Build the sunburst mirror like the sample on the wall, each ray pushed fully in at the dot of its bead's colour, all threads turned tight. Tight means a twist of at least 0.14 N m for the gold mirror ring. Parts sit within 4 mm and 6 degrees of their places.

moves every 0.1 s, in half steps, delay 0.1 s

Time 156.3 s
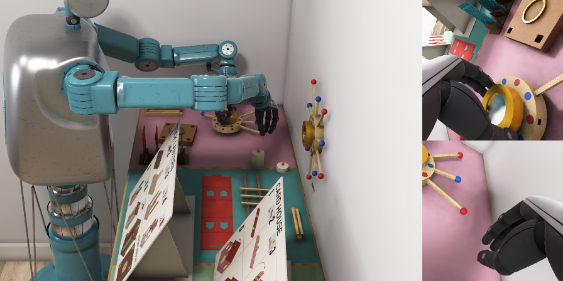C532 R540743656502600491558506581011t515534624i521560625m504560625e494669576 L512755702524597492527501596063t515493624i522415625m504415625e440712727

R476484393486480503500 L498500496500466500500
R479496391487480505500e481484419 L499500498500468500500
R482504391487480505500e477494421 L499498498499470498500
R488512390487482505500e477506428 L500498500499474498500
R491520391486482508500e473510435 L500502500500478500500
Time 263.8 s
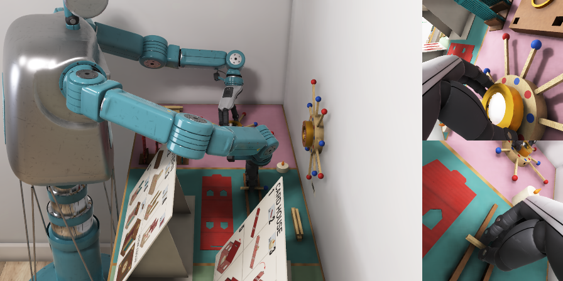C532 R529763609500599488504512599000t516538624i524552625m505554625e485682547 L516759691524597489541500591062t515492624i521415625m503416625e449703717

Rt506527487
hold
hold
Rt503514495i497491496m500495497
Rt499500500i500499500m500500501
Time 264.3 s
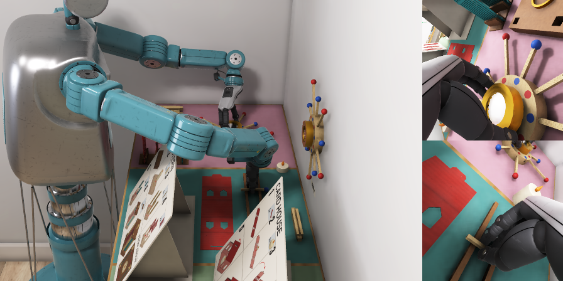C532 R529764609500599488504512599000t516538624i524552625m505554625e485683547 L516759691524597489541500591062t515492624i521415625m503416625e449703717

Rt500499500i500501500m500501500
Rt500499500i501502500m500502500
Rt501499500i501503500m500503500
Rt501499499i501504500m500503500
Rt501498499i501505500m500503500
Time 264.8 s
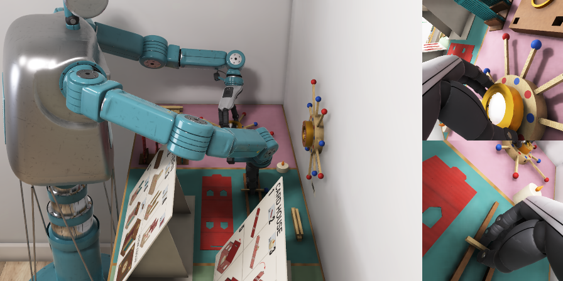C532 R529764609500599488504512599006t516535625i524553624m505557625e485683547 L516759691524597489541500591062t515492624i521415625m503416625e449703717

Ri501506501
Rt500499500i502506501
Ri502506502
Ri502506502
Ri502506502
R498502501i502507502
hold
R498500501
R498494501
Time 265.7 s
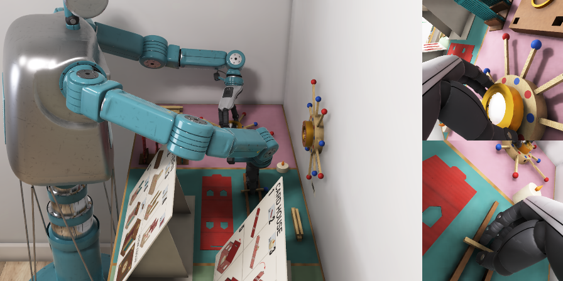C532 R529764608500599488504512599010t516533624i525557624m505559625e485682547 L516759691524597489541500591062t515492624i521415625m503416625e449703717

R499488503i501506502
R499486503i501504502
R498488501
Ri498499500
Rt499500500i497497499
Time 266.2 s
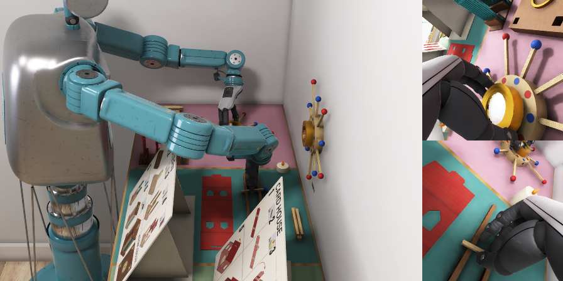C532 R528761608500599487504513599013t516533624i526563627m505559625e484681546 L516759691524597489541500591062t515492624i521415625m503416625e449703717

Ri496497499m500501500
hold
R504500498500494500500
R503498494500484500500
R503498489498476501500
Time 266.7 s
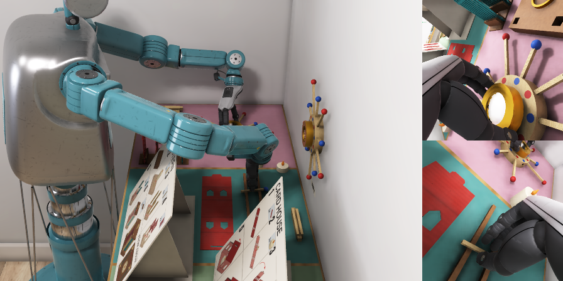C532 R529761608500599487500513599012t515533624i522560626m505560625e485682546 L516759691524597489541500591062t515492624i521415625m503416625e449703717

R504498486498472501500i500501500
R505500488498478501500
R503504494
R502508499
R503508501
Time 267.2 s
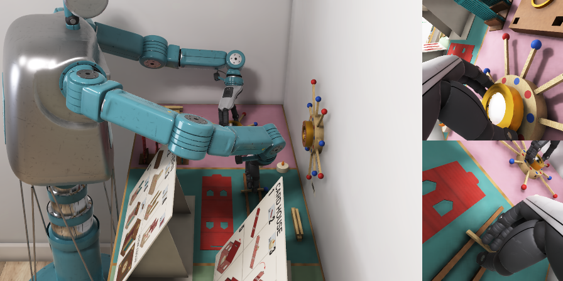C532 R529761605502599487484514598013t515533624i522561626m505560625e485683548 L516759691524597489541500591062t515492624i521415625m503416625e449703717

R501506502
R500506504i499500500
R500506504
R501504506e503494505
R499504507i500503500
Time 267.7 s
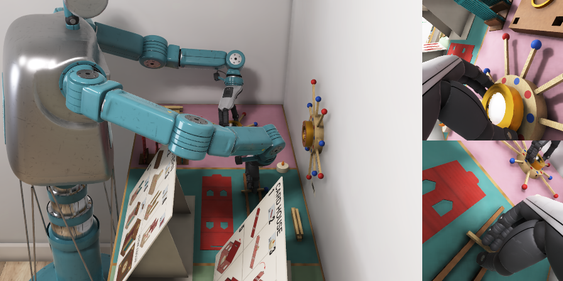C532 R529761606502599487484514598011t515533624i521558625m505560625e486683548 L516759691524597489541500591062t515492624i521415625m503416625e449702717

R499504507i500503501m499500500
R499504507
R502502508
R500498509i500499500
R500496512
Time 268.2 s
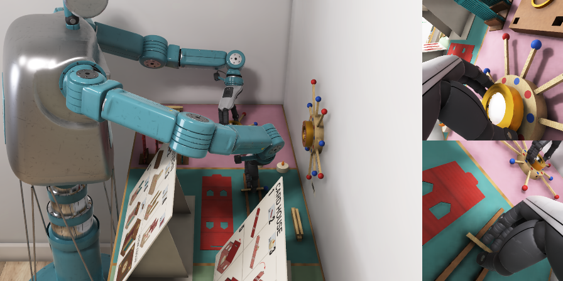C532 R529762608502599486484514598013t515533624i521561626m504560625e486682549 L516759691524597489541500591062t515492624i521415625m503416625e449702717

hold
R502500504
R501500502
hold
hold
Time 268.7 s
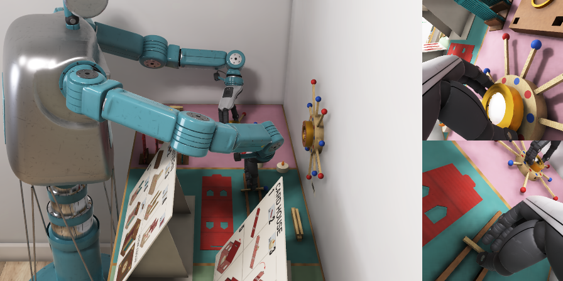C532 R528761610502599486484514598012t515533624i521560626m504560625e486682550 L516759691524597489541500591062t515492624i521415625m503416625e449702717

R504510500500498500500
R506518499
R504518500500498500500
R503514501
R503510501
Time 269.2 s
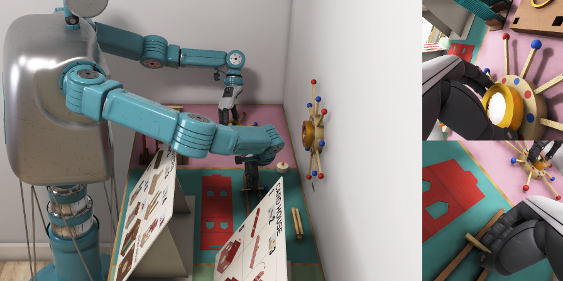C532 R529764609502599486483514598012t515533624i521560626m504560625e487684551 L516759691524597489541500591062t515492624i521415625m503416625e449702717

hold
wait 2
Rt500504501i500495500m500496501
hold
R502500499t500505500i500494500m500495500
Rt500506500i500494500m500494500
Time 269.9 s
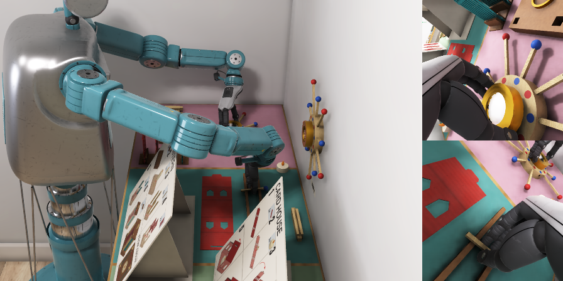C532 R529764609502599486483514598005t516536625i521556626m504556626e487684551 L516759691524597489541500591062t515492624i521415625m503416625e449702717

Rt500503499m500496499
Rt500509497i500494497
Rt501517493i499490495m501496497
Rt502523490i499487493m501494496
Rt502521491
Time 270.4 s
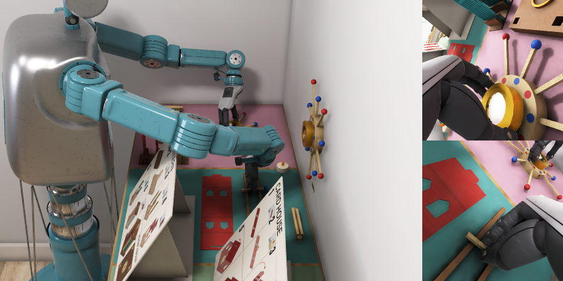C532 R529764609502599486483514598000t515539624i521554626m504555625e487684551 L516759691524597489541500591062t515492624i521415625m503416625e449702717

Rt502517494i499487495
Rt501514496i499489496m500494498
Rt501514495
R501494502
R501478502
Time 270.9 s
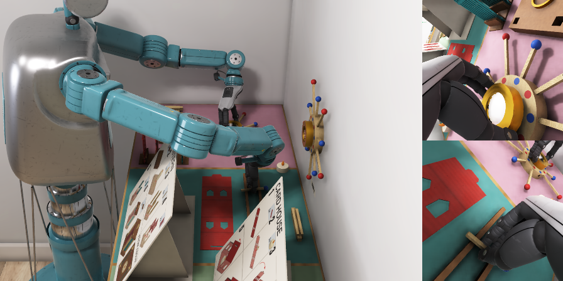C532 R529763609502599486483514598001t515538624i521554626m504554626e487684551 L516759691524597489541500591062t515492624i521415625m503416625e449702717

R503458510502502499500
R506444524502508499500
R509438545506514499500e508466507
R513444570508522498500
R516454587510528497500
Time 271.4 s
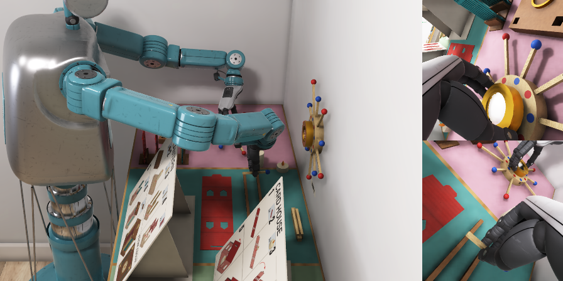C532 R531750619503599490493510599001t515538624i521554626m504554626e488677552 L516759691524597489541500591062t515492624i521415625m503416625e449703717

R517462593511532496500
R514470593511534496500
R511480592510534497500e515472549
R511490592508534498500t502516494m501494497
R510500590509536500500t502518493i499487494
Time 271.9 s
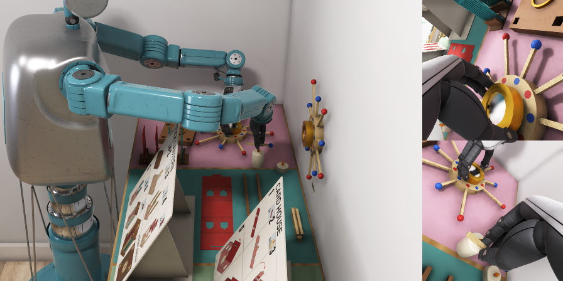C532 R534742643504600498523502597001t515539624i521554626m504554626e492671564 L516759691524597489541500591062t515492624i521415625m503416625e449702717

R508516589509536500500t503520492i499486494m501493496
R509528588509536500500t503521492e509486584
R508538585509534500500i499486494e506500586
R506542579509532500500e502524574
R504548566507526501500
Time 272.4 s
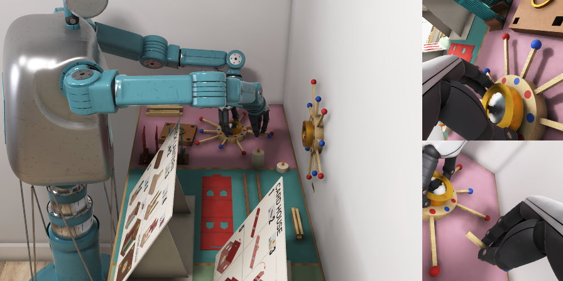C532 R536750666504600504552494585000t516539624i521554626m505554625e495671585 L516759691524597489541500591062t515492624i521415625m503416625e449703717

R501550552505520502500
R497548536504512500500
R495544523502508499500
R496538514t502514495i499490496m500495498
R497528506
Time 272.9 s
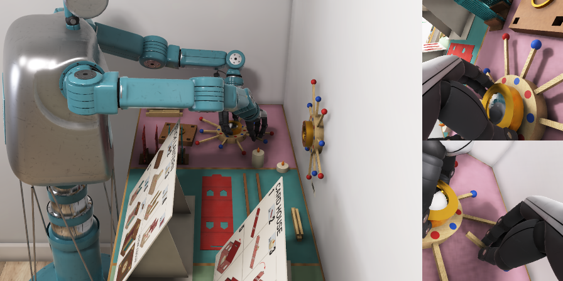C532 R535761676504600506561492579000t516539624i521554626m505554625e494681595 L516759691524597489541500591062t515492624i521415625m503416625e449703717

R499518503
R501508502
hold
R500502500
hold
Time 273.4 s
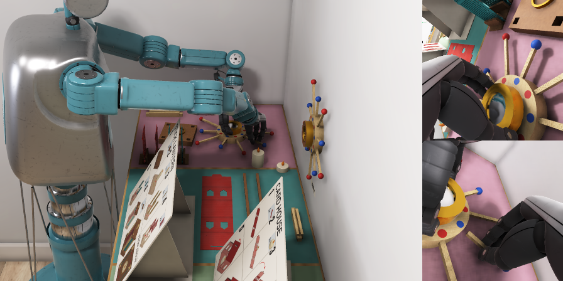C532 R535763676505600506561492579001t516539624i521554626m504554626e493682596 L516759691524597489541500591062t515492624i521415625m503416625e449703717

hold
R498502501497500499500
R495504503496502500500
R492504507496502500500e497506504
R494502506e498510501
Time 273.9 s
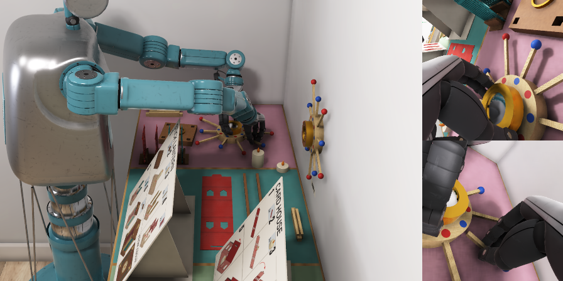C532 R533764677505600504562494578001t516539624i521554626m504554626e493683596 L516759691524597489541500591062t515492624i521415625m503416625e449703717

R496502505e499508498
R496502505
R496502505
R497500506
R497500506
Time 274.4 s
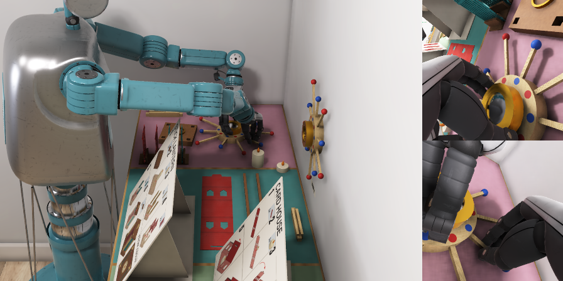C532 R532764678505600504562494578001t516539624i521554626m504554626e493684596 L516759691524597489541500591062t515492624i521415625m503416625e449703717

R496502505
R496502505t502517494i499488495m500494497
Rt502519493i499486494
Rt503521492i499485494m500493496
hold
Rt503515494i500489495m501495497
R499502503t501505498i501496498m500498499
R502502499t500499500i501501500m500501500
